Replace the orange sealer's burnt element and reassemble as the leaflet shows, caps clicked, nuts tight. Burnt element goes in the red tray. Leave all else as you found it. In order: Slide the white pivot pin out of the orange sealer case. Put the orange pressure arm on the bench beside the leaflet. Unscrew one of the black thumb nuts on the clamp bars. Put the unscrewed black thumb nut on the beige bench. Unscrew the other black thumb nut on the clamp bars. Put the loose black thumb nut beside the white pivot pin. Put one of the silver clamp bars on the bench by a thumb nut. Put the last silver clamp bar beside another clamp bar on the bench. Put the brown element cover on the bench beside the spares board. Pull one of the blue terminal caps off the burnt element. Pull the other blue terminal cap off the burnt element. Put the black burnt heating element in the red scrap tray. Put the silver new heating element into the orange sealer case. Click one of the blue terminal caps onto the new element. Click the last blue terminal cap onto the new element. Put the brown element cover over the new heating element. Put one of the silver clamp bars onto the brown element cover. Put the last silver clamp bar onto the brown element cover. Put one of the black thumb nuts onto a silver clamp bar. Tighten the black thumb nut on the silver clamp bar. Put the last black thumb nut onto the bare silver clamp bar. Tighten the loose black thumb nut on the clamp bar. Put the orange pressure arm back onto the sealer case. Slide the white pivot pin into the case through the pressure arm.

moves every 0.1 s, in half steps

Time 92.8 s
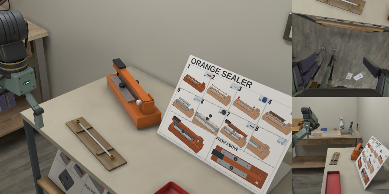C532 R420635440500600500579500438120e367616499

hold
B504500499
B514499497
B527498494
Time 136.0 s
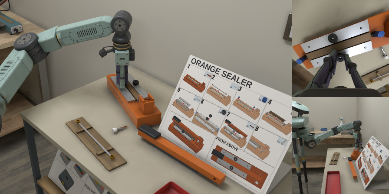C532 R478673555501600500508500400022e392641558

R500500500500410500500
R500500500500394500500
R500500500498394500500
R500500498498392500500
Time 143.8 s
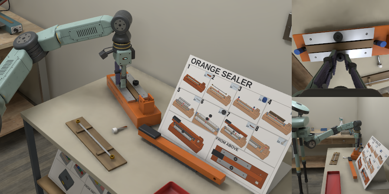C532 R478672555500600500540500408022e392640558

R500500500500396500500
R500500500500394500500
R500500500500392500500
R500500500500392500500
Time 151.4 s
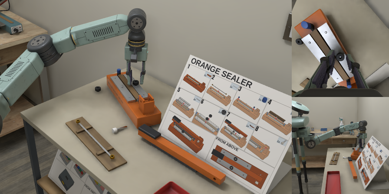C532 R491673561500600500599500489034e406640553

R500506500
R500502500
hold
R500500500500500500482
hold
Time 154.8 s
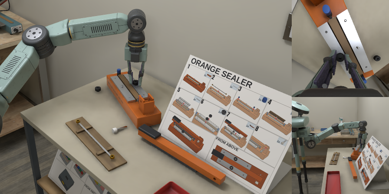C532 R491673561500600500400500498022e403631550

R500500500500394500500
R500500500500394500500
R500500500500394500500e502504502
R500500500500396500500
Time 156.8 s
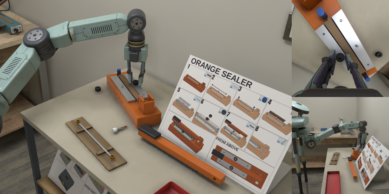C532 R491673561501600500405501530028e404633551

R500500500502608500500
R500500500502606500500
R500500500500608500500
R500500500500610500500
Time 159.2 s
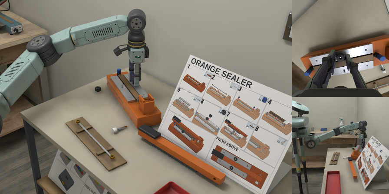C532 R491673561500600500517500402028e406641554

R500500500500500500488
hold
hold
hold
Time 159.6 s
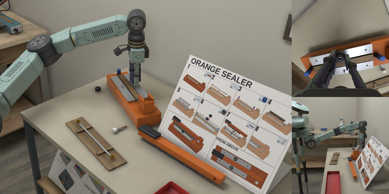C532 R491673561500600500517500401023e406641554

hold
R500500500500498500492
hold
hold
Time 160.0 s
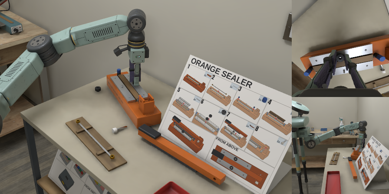C532 R491673561500600500518500402022e406641554

R500500500500456500500
R500500500500410500500
R500500500500394502500
R500500500500392502500
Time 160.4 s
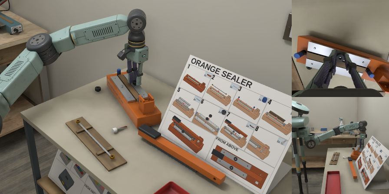C532 R491673561500600500574500432022e405639553

R500500500500394500500
R500500500500394500500
R498500500500392500500
R498500500500390500504
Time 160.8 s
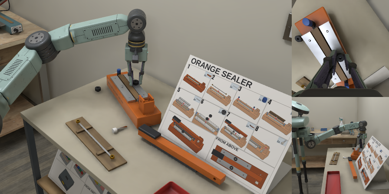C532 R491673561500600500600500507022e405637552

R498500500500392500500
R498500500500394500500
R498500500498394500500
R498500500498392500500
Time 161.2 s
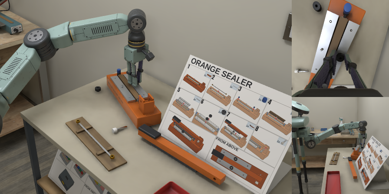C532 R491673561500600500570500571022e404634552

R500500500500394500500
R500500498500392502500
R500500498500394502500
R500500498498392500500
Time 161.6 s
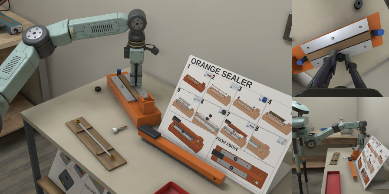C532 R491673561500600500487500599022e404631550

R500500498498394500500
R500500498500392500500e498494498
R500500498500394500500
R500500498500392500500e500496498
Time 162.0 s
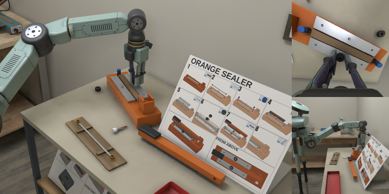C532 R491673561500600500418500558022e403628549

R500500498498394500500e500506502
R500500500498392500500
R500500500500390500500e500498498
R500500500500394500500e500508504
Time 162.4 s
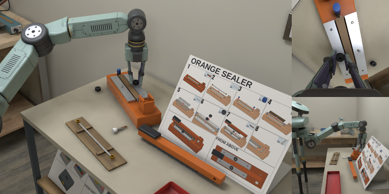C532 R491673561500600500402500480022e403628549

R500500500500392500500
R500500500500392500500
R500500500500392500500
R500500500500396500500
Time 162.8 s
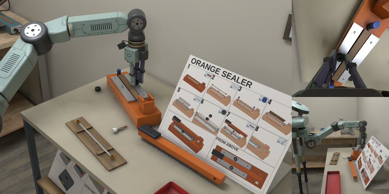C532 R491673561500600500448500415022e403626548

R500500500500420500500
R500500500500446500510
R500500500500474500506
hold
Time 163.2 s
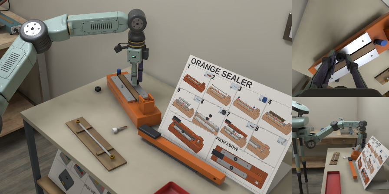C532 R491673561500600500480500402028e403624547

hold
R500500500500508500500
R500500500500546500500
R500500500500586500500
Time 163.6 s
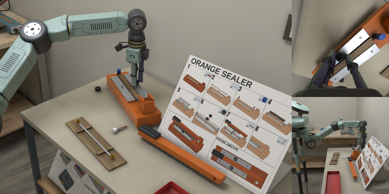C532 R491673561500600500465500406028e403625547

R500500500500604500500
R500500500500606500500
R500500500500606500500
R500502500500608500500
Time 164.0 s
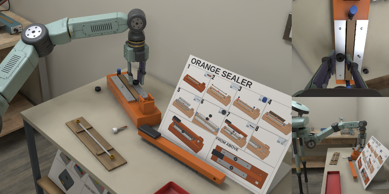C532 R491673561500600500405500469028e403629550

R500500500500606500500
R500500500500608500500
R500500500502606500500
R500500500502608500500
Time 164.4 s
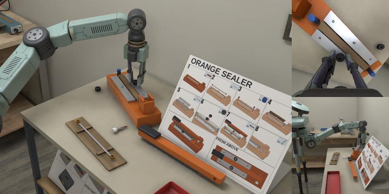C532 R491673561500600500412500548028e404632551

R500500500500608500500
R500500500500608500500
R500500500500608500500
R500502500500606500500
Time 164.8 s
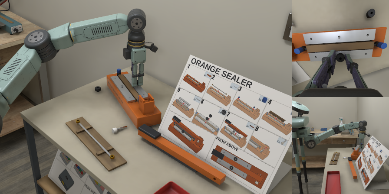C532 R491673561500600500476500597028e404635552

R500500500500608500500
R500500502500606500500
R500500500500606500500
R500500500500608500500
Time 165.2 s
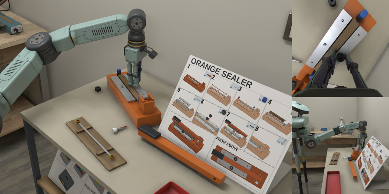C532 R491673561500600500546500589028e405638553

R500500500502606500500
R502500500500610500500
R500500500500610500500
R500502500500608500500e500498500
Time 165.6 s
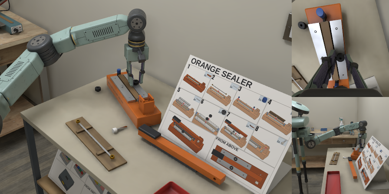C532 R491673561500600500599500517028e406640553

R500500500500608500500
R500498500500606500500
R500500500500608500500
R500500500500608500500
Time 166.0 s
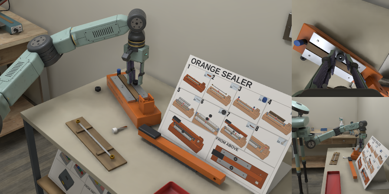C532 R491673561500600500586500449028e406641553

R500500500500608500500
R500502500500602500500
R500502500500578500500
R500500500500554500500
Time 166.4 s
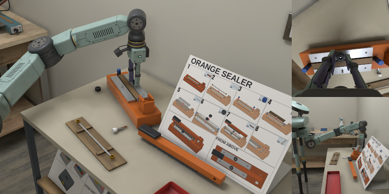C532 R491673561500600500525500403028e407642554

R500498500500526500500
hold
R500500500
R500500500500500500488
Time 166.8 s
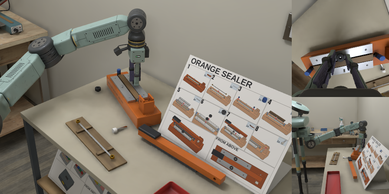C532 R491673561500600500518500402028e407642554

hold
hold
R500500500
hold
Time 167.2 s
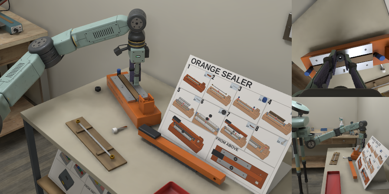C532 R491673561500600500517500402022e407642554

R500500500500498500492
hold
hold
R500500500500456500500
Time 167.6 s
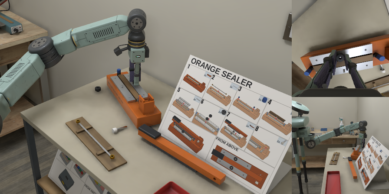C532 R491673561500600500523500403022e407642554

R500500500500410500500
R500500500500396500500
R500500500500392500500
R500500500500392500500
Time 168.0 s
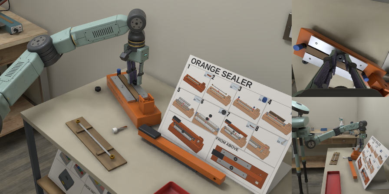C532 R491673561500600500586500448022e406641553

R500500500500390500500
R500500500500394500500
R500500500500394500500
R500500500500392500500
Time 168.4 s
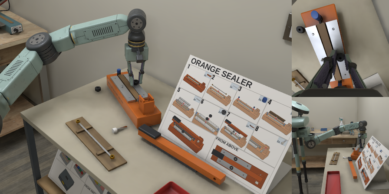C532 R491672561500600500596500528022e405638553

R498500500498394500500
R498500500498394500500
R498500500500394500500
R498500500500394502500
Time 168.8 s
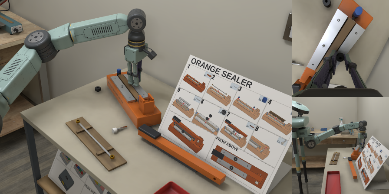C532 R491672561501600500554500584022e404636552

R498500500500394502500
R498500500498390500500
R498500500498392500500
R500500498500392500500
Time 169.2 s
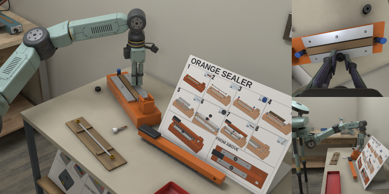C532 R491672561501600500467500594022e404633551

R500500498500392502500
R500500498498392500500
R500500498498394500500
R500500498500392500500
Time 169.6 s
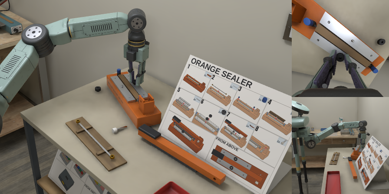C532 R491672561500600500408500539022e403629550

R500500498500390500500e500498498
R500500498498394500500
R500500498498394500500e502502502
R500500498500394500500e502506504
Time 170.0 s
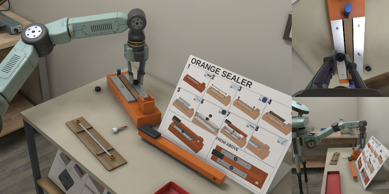C532 R491672561500600500408500460022e403629549

R500500500500392500500
R500500500498392500500
R500500500498400500500
R500500500500418500500
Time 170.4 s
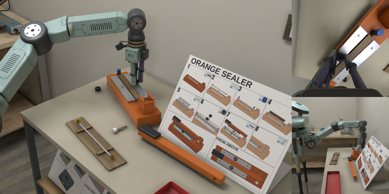C532 R491672561501600500463500407022e403627548

R500500500500448502510
R500500500500472500506
R500500500500492500500
hold
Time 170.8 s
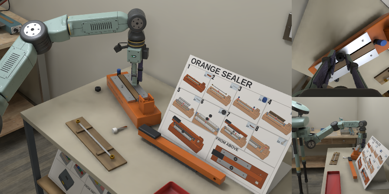C532 R491672561500600500480500402028e403625548

R502500500500508500500
R500500500500546500500
R500500500500586500500
R500502500500606500500
